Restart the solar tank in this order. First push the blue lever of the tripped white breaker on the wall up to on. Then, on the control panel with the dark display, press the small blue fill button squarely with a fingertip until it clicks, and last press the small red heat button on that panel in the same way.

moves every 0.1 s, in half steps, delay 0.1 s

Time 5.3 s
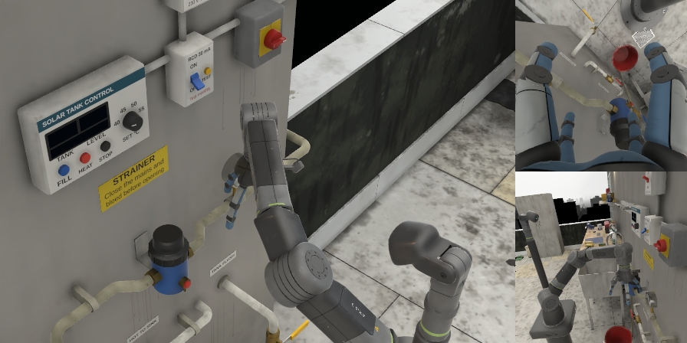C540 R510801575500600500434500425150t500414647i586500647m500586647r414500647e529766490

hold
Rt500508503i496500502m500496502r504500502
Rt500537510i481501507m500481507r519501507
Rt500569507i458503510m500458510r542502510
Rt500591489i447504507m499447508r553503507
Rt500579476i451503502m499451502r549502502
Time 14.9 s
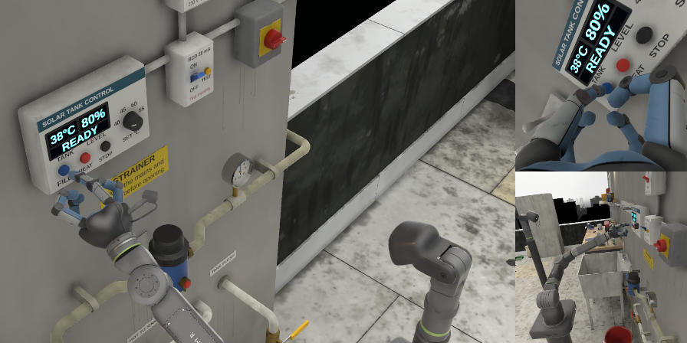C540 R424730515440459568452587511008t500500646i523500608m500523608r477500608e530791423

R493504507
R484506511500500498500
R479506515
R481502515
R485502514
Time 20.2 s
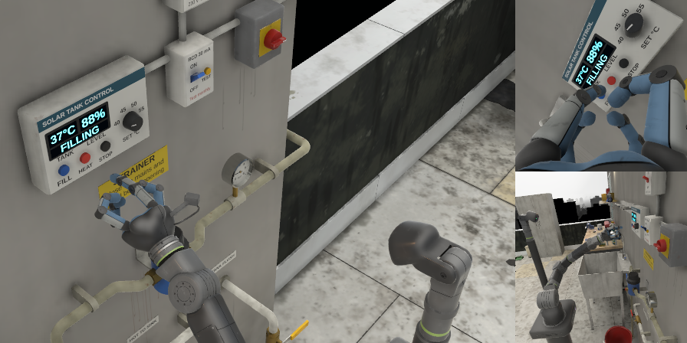C540 R443731514439459568453588511008t500500647i523500608m500523608r477500608e532806414

hold
hold
hold
hold
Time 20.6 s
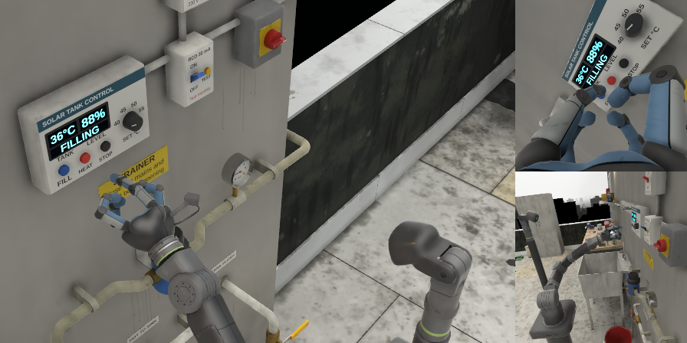C540 R443731514439459568453588511008t500500647i523500608m500523608r477500608e532806414

hold
hold
hold
hold
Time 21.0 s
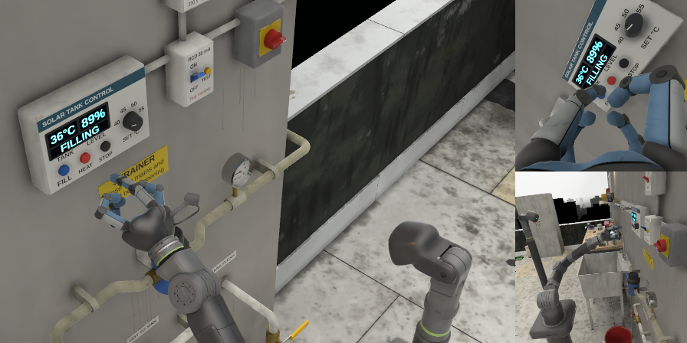C540 R443731514439459568453588511008t500500647i523500608m500523608r477500608e532806414

hold
hold
hold
hold
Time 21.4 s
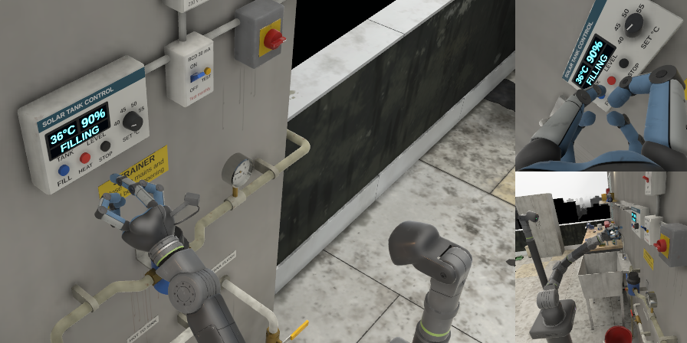C540 R443731514439459568453588511008t500500647i523500608m500523608r477500608e532806414

hold
hold
hold
hold
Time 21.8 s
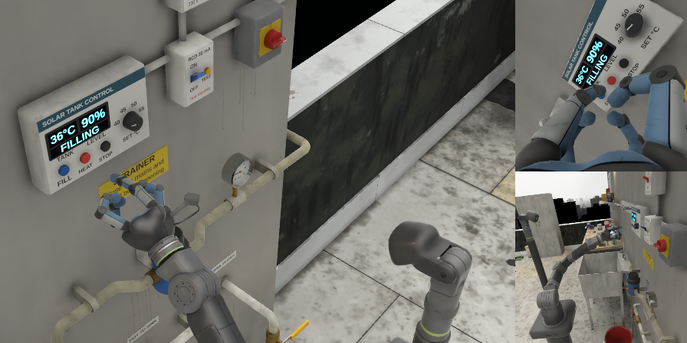C540 R443731514439459568453588511008t500500647i523500608m500523608r477500608e532806414

hold
hold
hold
hold
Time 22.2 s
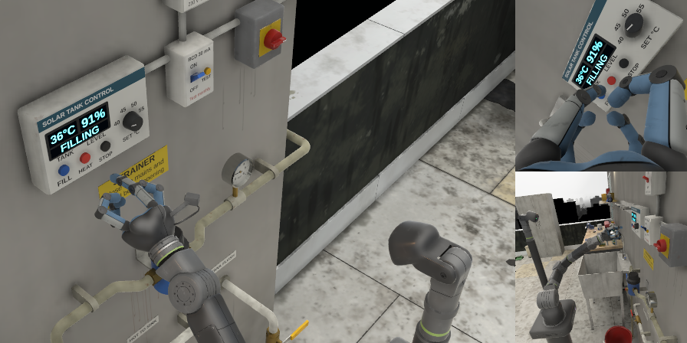C540 R443731514439459568453588511008t500500647i523500608m500523608r477500608e532806414

hold
hold
Rt500497501i501500503m500500503r500500503
Rt500478507i508500519m500508519r492500519
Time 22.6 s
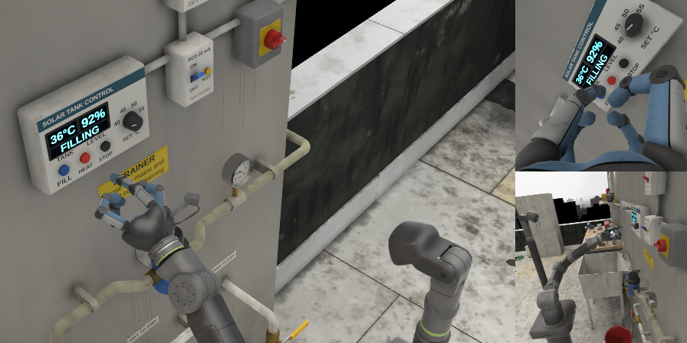C540 R443731514439459568453588511008t500500647i523500608m500523608r477500608e532806414

Rt500448508i531500536m500530536r470500536
Rt500430502i554500534m500554534r446500534
Rt500440495i551500520m500550520r449500520
Rt500461491m500532504r468500504
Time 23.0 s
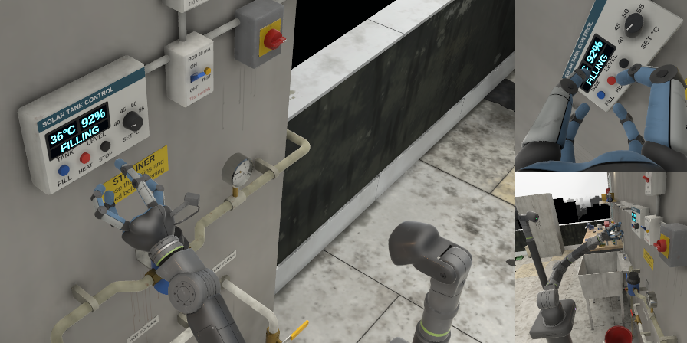C540 R443731514439459568453588511081t500453656i550500643m500550643r450500643e532806414

Ri516500498m500516498r484500498
hold
Ri504500499
hold
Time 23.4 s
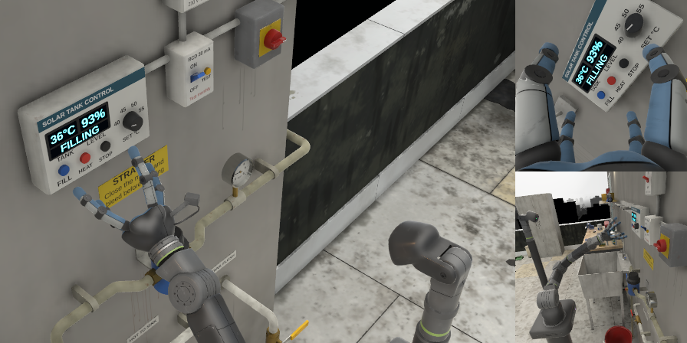C540 R443731514439459568453588511150t500414647i584500647m500584647r416500647e532806414

hold
hold
hold
hold
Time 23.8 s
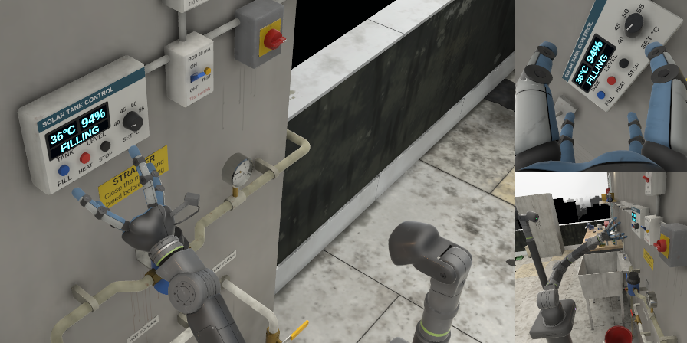C540 R443731514439459568453588511150t500414647i586500646m500585647r414500647e532806414

hold
hold
hold
hold
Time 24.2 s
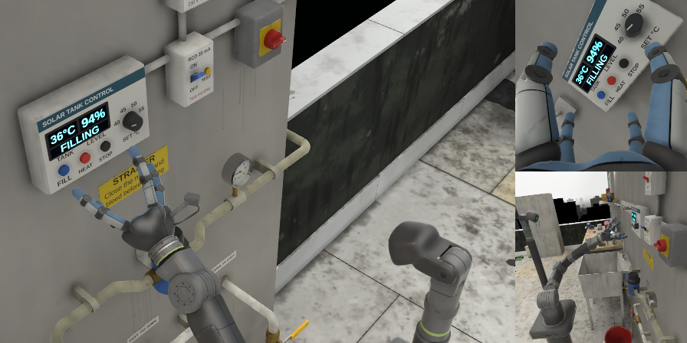C540 R443731514439459568453588511150t500414647i586500646m500585647r414500647e532806414

hold
hold
hold
hold
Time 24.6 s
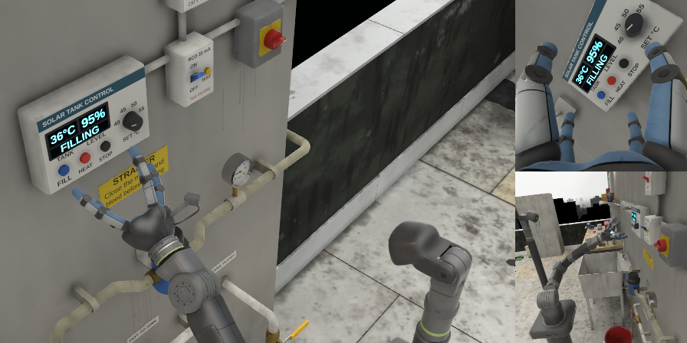C540 R443731514439459568453588511150t500414647i586500646m500585647r414500647e532806414

hold
hold
hold
hold
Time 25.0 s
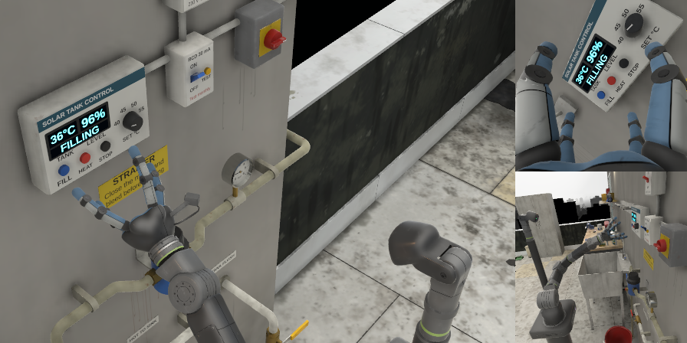C540 R443731514439459568453588511150t500414647i586500646m500585647r414500647e532806414

hold
hold
hold
hold
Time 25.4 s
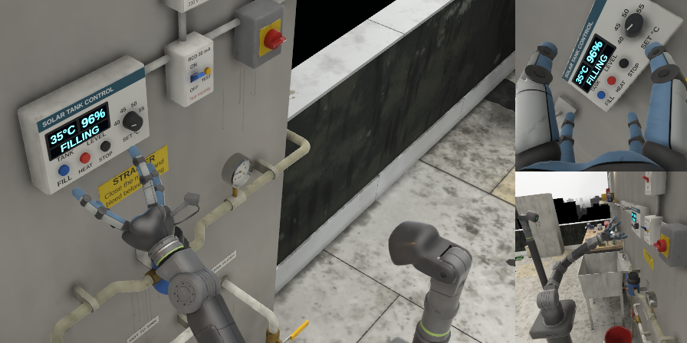C540 R443731514439459568453588511150t500414647i586500646m500585647r414500647e532806414

hold
hold
hold
hold
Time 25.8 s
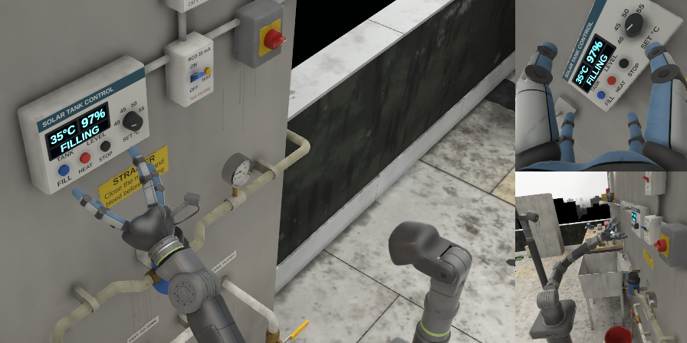C540 R443731514439459568453588511150t500414647i586500646m500585647r414500647e532806414

hold
hold
hold
hold
